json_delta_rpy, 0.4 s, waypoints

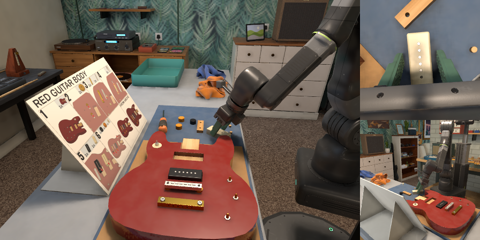R 464 87 42, 41 -17 -90, -38 -92 0, 50. Camera 307 824 471, 34 -82 -47, -92 -39 0

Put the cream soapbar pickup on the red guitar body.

{"arm": {"position": {"x": -0.2, "y": 0.4, "z": 0.4}, "rotation": {"roll": 0.1, "pitch": 0.0, "yaw": 0.0}, "grip": 0.00}}
